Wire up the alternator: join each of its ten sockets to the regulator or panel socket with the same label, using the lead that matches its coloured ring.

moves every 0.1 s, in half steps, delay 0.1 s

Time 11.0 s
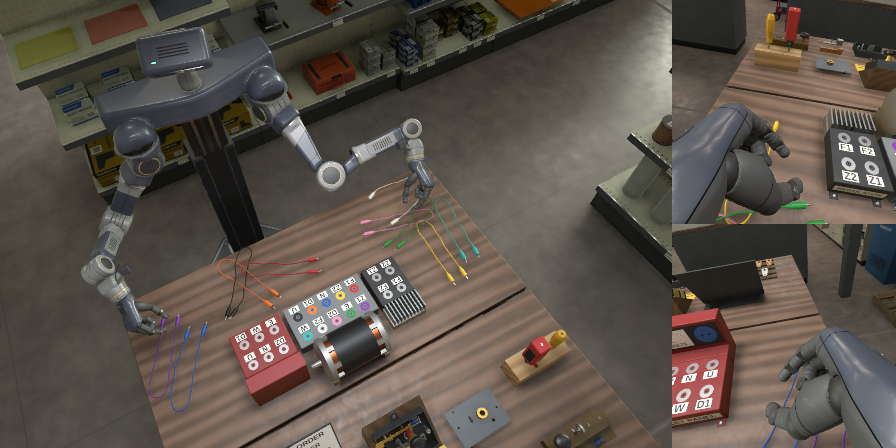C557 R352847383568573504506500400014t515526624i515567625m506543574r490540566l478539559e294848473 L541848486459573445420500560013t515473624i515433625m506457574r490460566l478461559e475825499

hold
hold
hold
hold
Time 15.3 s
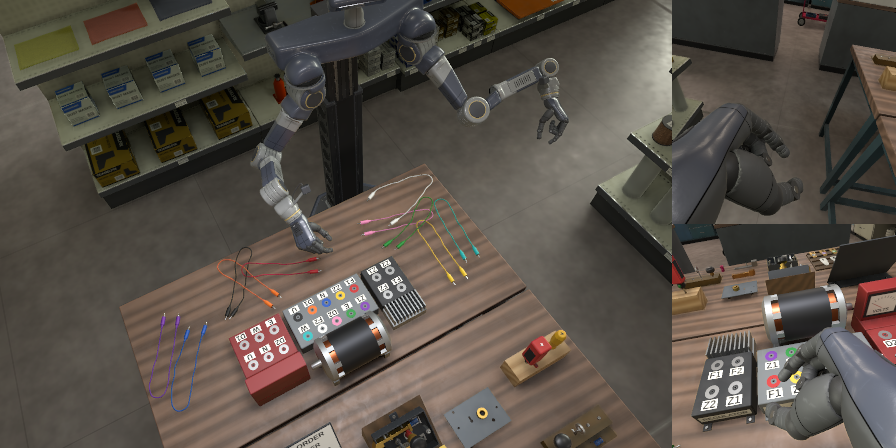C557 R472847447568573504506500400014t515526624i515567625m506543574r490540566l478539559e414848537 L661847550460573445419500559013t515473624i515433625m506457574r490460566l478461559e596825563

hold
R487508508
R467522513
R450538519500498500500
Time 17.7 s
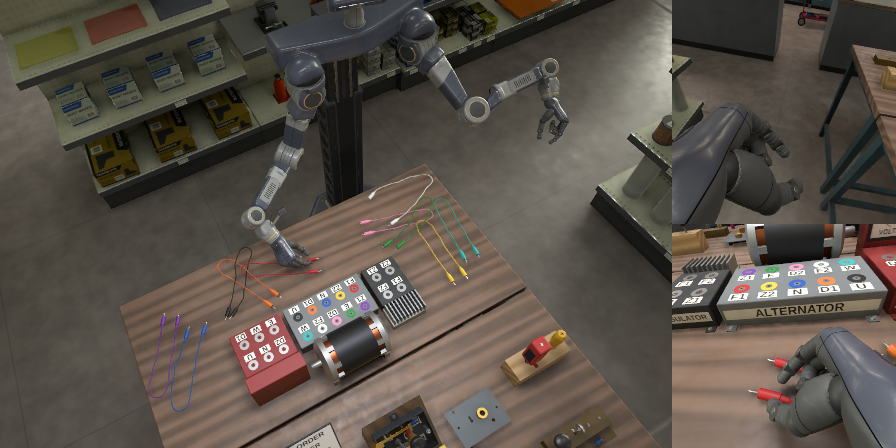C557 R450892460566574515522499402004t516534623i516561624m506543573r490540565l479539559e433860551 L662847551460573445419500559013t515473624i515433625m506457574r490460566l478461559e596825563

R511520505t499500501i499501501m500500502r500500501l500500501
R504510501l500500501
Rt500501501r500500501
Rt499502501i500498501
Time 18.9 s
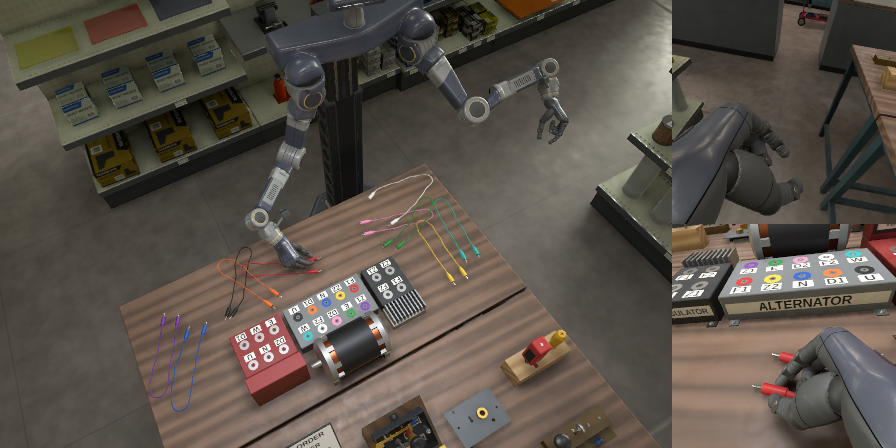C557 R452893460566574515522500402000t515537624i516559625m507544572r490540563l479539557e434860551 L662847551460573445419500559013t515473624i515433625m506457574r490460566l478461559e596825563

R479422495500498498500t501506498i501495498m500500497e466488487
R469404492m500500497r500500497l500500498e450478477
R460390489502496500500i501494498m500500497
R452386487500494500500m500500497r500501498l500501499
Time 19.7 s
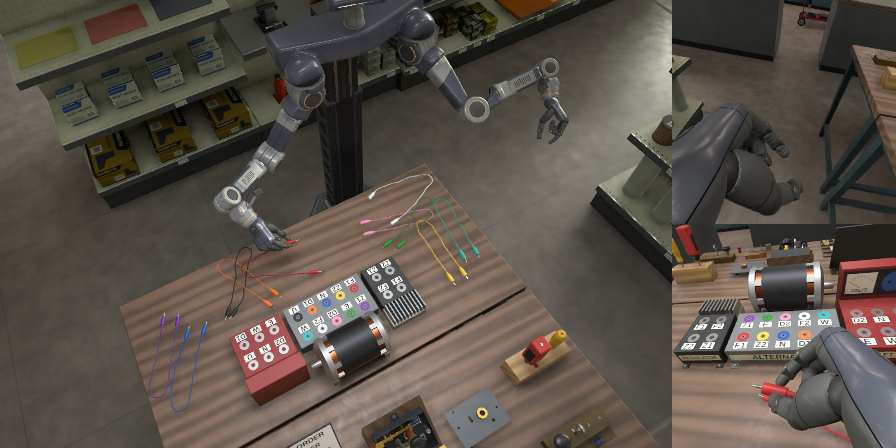C557 R435851455566573518527500404001t516536624i516560625m507544565r490541559l479541553e410845536 L662847551460573445419500559013t515473624i515433625m506457574r490460566l478461559e596825564

R439390484500496500500e445424451
R441390484500494500500e453418450
R443390484500494500500e457412452
R447388485500496500500i500497499e463408455
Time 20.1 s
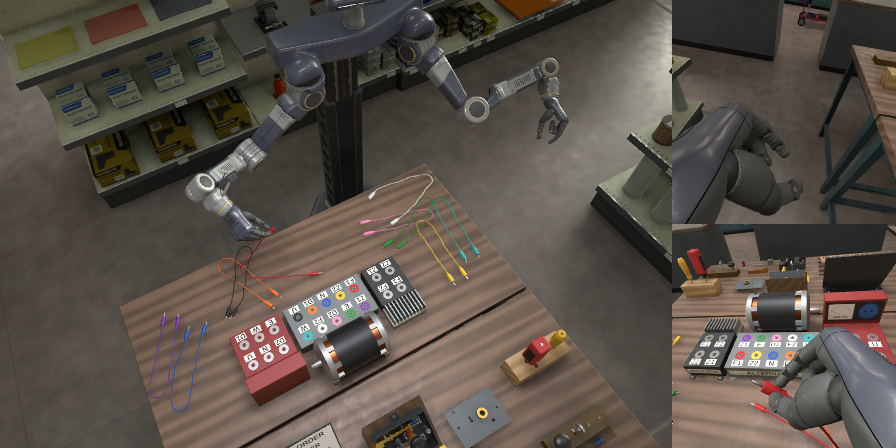C557 R421827452564573521531500405000t516541623i517555624m507545565r490541558l478541553e399827526 L661847551460573445419500559013t515473624i515433625m506457574r490460566l478461559e596825564

R454384486500496500500t499503499i500497499m500500499r500501499l500501499e472404459
R469404492500496500500t499499502i500501502m499499509r500499508l500498507
R488452500
Rt500500501i500499501
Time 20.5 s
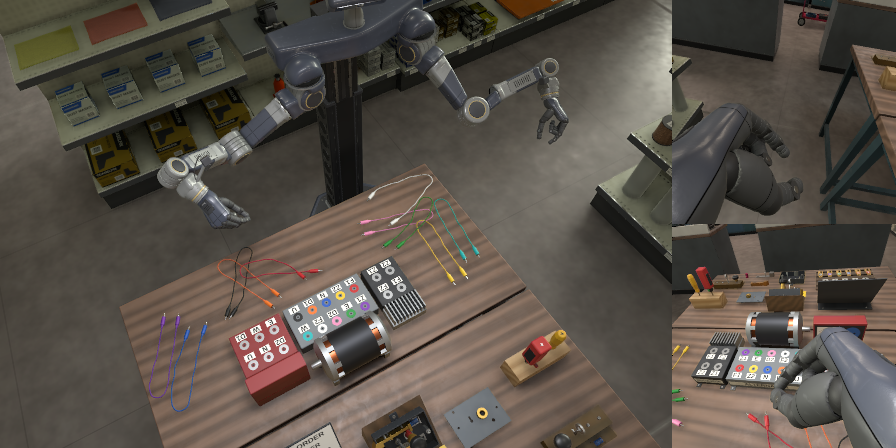C557 R413805449564573523534500406000t515541624i516555625m506544569r490541562l478539556e395811519 L661847551460573445419500559013t515473624i515433625m506457574r490460566l478461559e596825564

Rt500503500i500495500r500500502
R500498502t500504499i500496499
Rt500504498i501496498r500500499l501500499
R501496504t500498499i500502498
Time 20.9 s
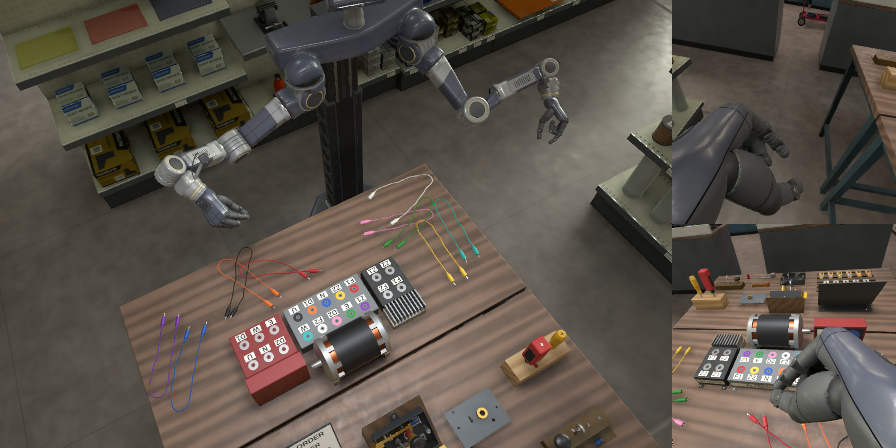C557 R413805449564573523534500406000t515541624i516553626m506544574r490540566l478539560e395811519 L661847551460573445419500559013t515473624i515433625m506457574r490460566l478461559e596825564

R501496504t500491500i498514501r501500500l501500500
R498494502t500487500i498517500r500500501
R500502502t500488501i499512500
R509524505t500493500
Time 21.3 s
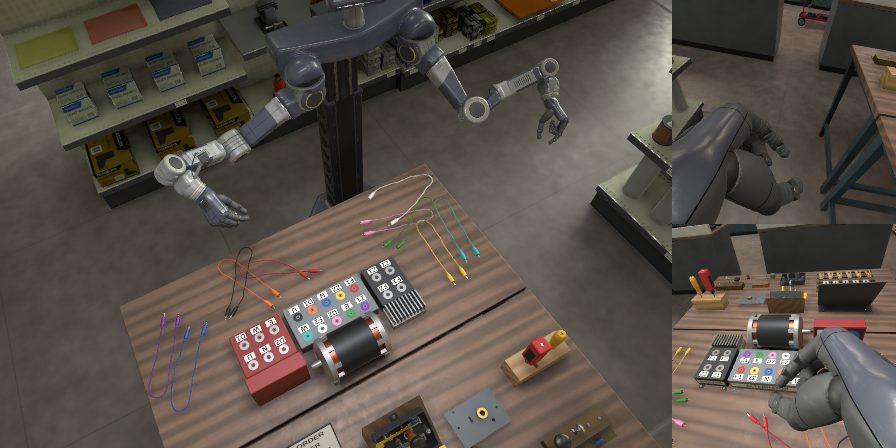C557 R413804449564573523534500406009t515531624i515565626m506544574r490540566l479539560e395811519 L661847551460573445419500559013t515473624i515433625m506457574r490460566l478461559e596825564

R517550506500502500500
R523572507500510500500
R530590510500522500500
R536604513500534500500e533604566
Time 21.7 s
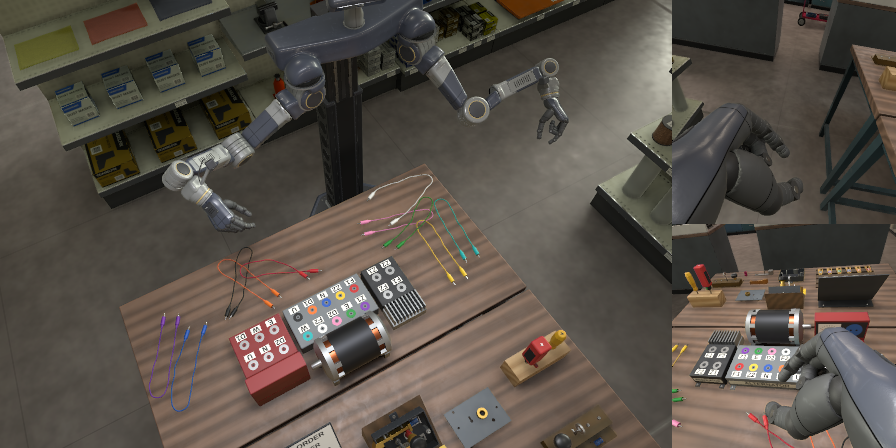C557 R417817449565573520529500404014t515527624i515567625m506544574r490540566l479539560e399825525 L661847551460573445419500559013t515473624i515433625m506457574r490460566l478461559e596825563

R538610513500540500500e549608576
R540612515498542500500e571608573
R542612512498544500500e600608563
R540614513500544500500e627598555
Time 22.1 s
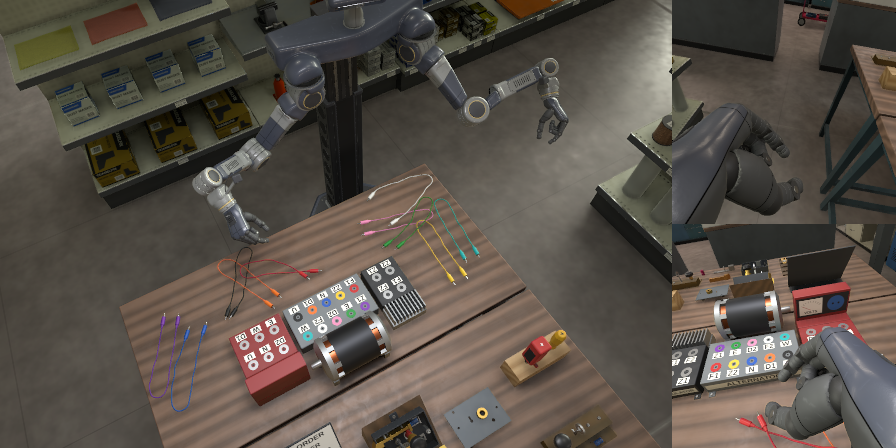C557 R427845451568573496494500400014t515527624i515567625m506544574r490540566l479539560e414849541 L661847551460573445419500559013t515473624i515433625m506457574r490460566l478461559e596825563

R538616513500544500500e636578560
R536618511500544500500e632558566
R532616512500544500500e632540564
R526608513500542500500
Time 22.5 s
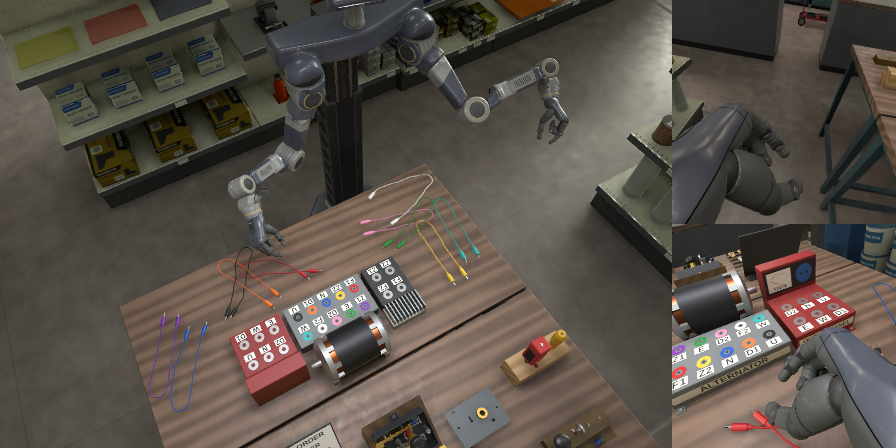C557 R434867452564573476466500406014t515527624i515567625m506544574r490540566l479539560e443863554 L662847551460573445419500559013t515473624i515433625m506457574r490460566l478461559e596825563

R520596511500540500500
R513572506500532500500
R509548505500522502500
R502524502500512502500
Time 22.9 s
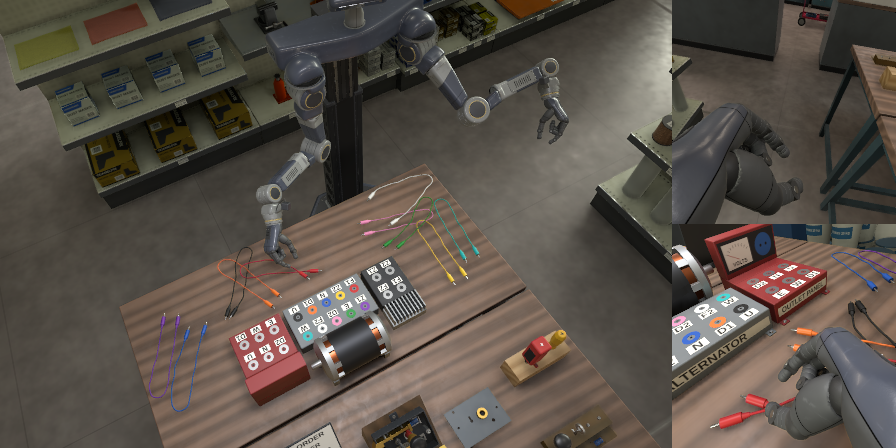C557 R437885453556573460442500419014t515527624i515567625m506544574r490540566l479539560e459863563 L662847551460573445419500559013t515473624i515433625m506457574r490460566l478461559e596825563

R500508502
hold
hold
hold
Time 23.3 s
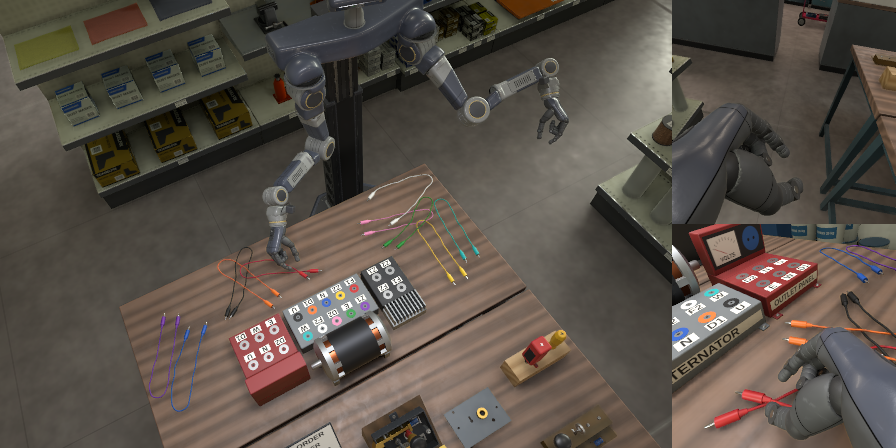C557 R438887453554573459439499421014t515527624i515567625m506544574r490540566l479539560e460863564 L662847551460573445419500559013t515473624i515433625m506457574r490460566l478461559e596825563

hold
R496500499
hold
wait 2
R531512477500498498500t500501500i500499500
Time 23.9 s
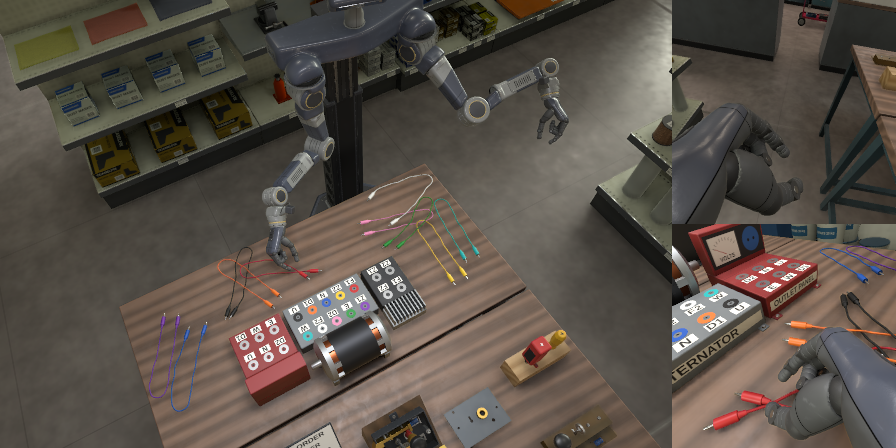C557 R437887453554573459439500420014t515527624i515567625m506544574r490540566l479539560e460863564 L662847551460573445419500559013t515473624i515433625m506457574r490460566l478461559e596825563

R562524453t500506499i500495499m500500499r500500499l500501499
R562534453500498500500t500502500i500498500m500499500r500499500l500501500
R542534468500496500500t500504499i500496499r500500499
R515522490500498500500t500498500i500501500m500500501r500500501l500500501
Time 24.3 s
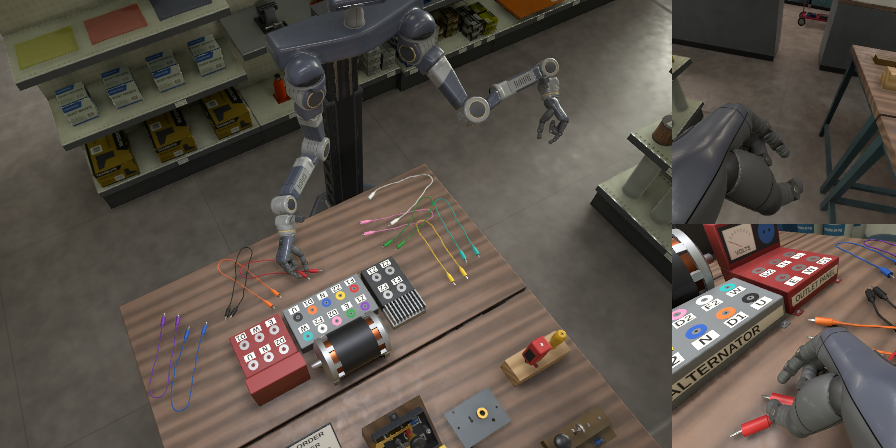C557 R448893444555573460441500419009t515530624i516564625m506543574r490540566l479539559e455864561 L662847551460573445419500559013t515473624i515433625m506457574r490460566l478461559e596825563

R495506507t500504499i500496499m500500499r500500499l500500499
R484500514t501508498i501492498m500500497r500500497l500500497
R484500514t501512497i502488497l501500497
R484500512t499495501i499504501m500500502r500500501l500500501
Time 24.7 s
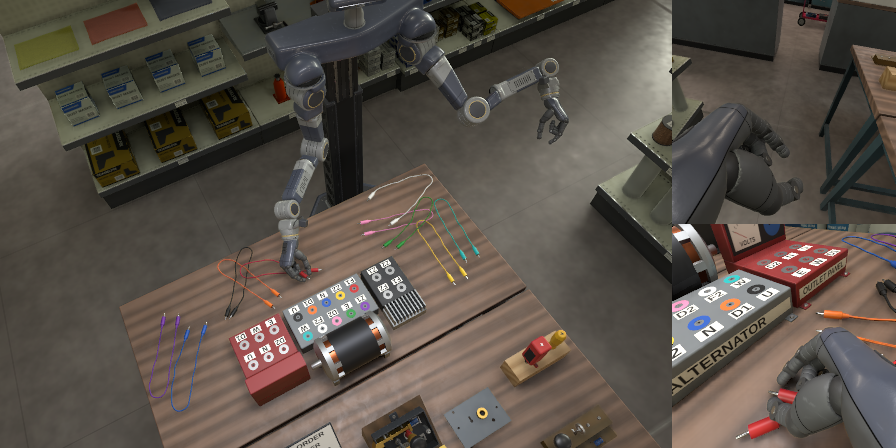C557 R448895445555573460441500419001t516535622i516559624m506543572r490540564l478540558e456864562 L662847551460573445419500559013t515473624i515433625m506457574r490460566l478461559e596825563

R481500511t499495502i499505502
R485504508t500501500i500499500m500501501r500501501l500500501
R491506507t501510498i501490497m500500497r500500497l501500497
Rt501513497i502487496r500500497l501500497
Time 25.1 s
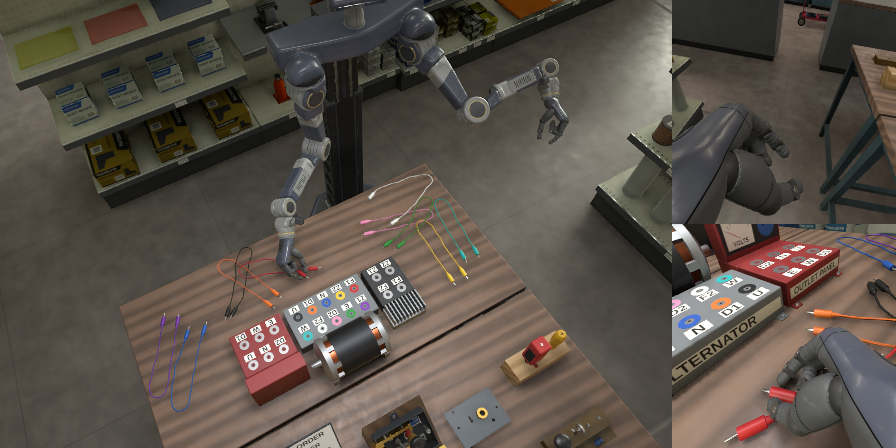C557 R445896447555573460441500419003t516534623i516560625m506543573r490540565l478540559e457864563 L662847551460573445419500559013t515473624i515433625m506457574r490460566l478461559e596825563

Rt499499501i499502501m500500501r500500502l500500501
Rt499502500i500498500m500500501r500500501l500500502
Rt499503499i500497499m500501498r500501498l500500499
Rt500505498i501494498m500500497r500500497
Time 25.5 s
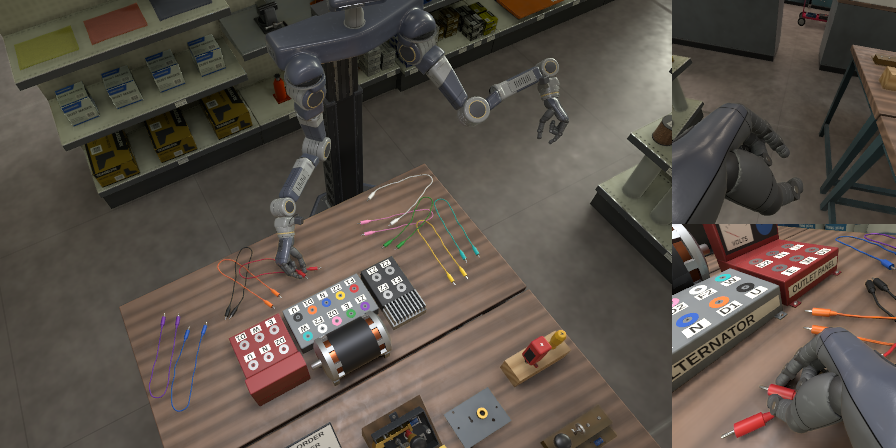C557 R445896447555573460441500419002t516535624i516560625m506543573r490540565l479539558e457864563 L662847551460573445419500559013t515473624i515433625m506457574r490460566l478461559e596825564

Rt500507498i501494498m500500497r500500497
R498500500t500509497i501492497m500500497r500500497l501501498
R500492500t500510497i501491497m500500497l501501498
R502484500500498502500t500508497i501493497m500500497r500500497l501501498
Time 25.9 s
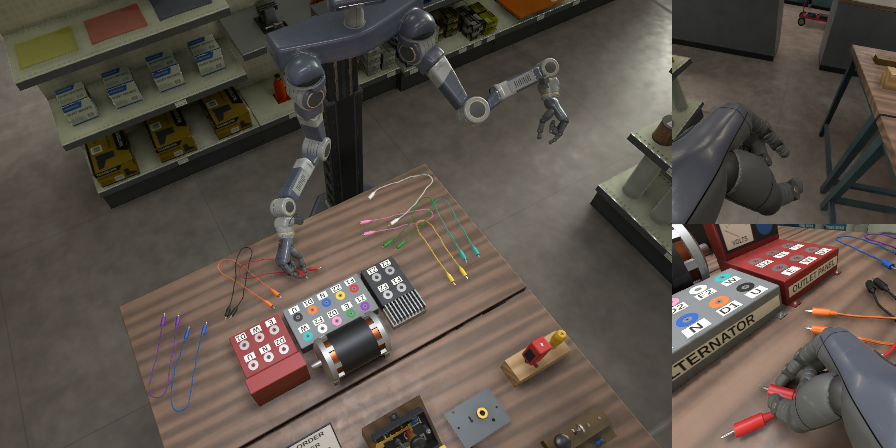C557 R445896447555573460441500419001t516536623i516559624m506544568r490540560l479540555e457864563 L662847551460573445419500559013t515473624i515433625m506457574r490460566l478461559e596825563

R506470497503490506500t500504499i500497499m500500497r500501497l500500498
R509458495508482513500t500502499i500498499m500500497l500500498
R513448492514472524500m500501498l500501499
R517442490517462532500t501504499i501496499r499501500
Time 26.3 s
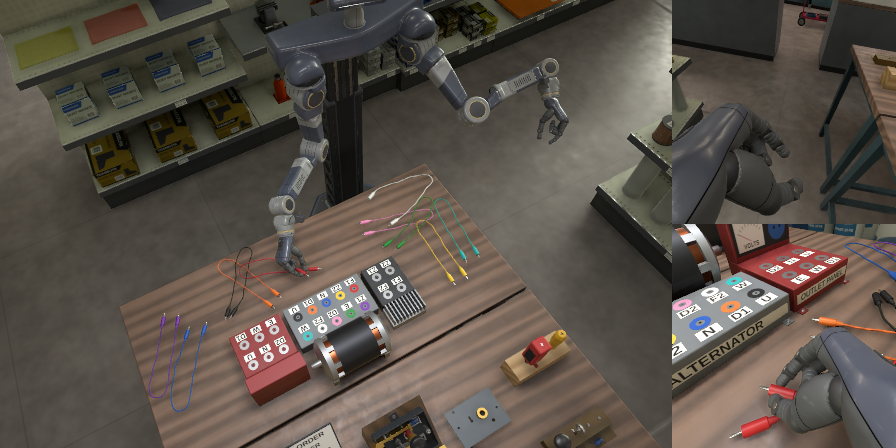C557 R447889446553579469449500414002t515535623i516559624m506544565r490541557l479541552e451864558 L662847551460573445419500559013t515473624i515433625m506457574r490460566l478461559e596825563

R520438487515458534500t501506499i501495499r499501500e424488436
R526440486511458535500t501507498i501493498m500500499r500502499l500500499e428480431
R533444487509460537500t501508498i501492498e438474430
R540448486507458537500t501506498i501493498r500501499l500500499e447470427
